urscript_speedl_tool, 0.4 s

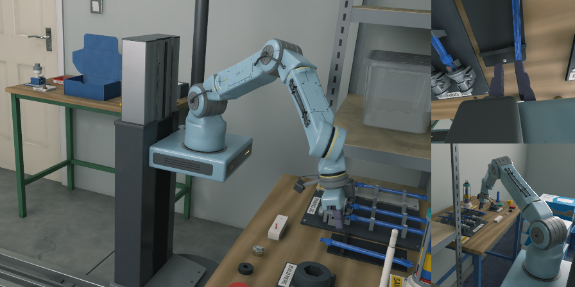R 337 503 1005, 27 96 -11, -37 0 -93, 18. Base. Camera 566, 2 31 95, 100 -7 0

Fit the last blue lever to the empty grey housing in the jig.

speedl(in_tool([-0.001, 0.033, 0.030, 0.00, 0.03, 0.11]), a=5)
rq_move(191)
set_base([0.000, 0.000, 0.000])
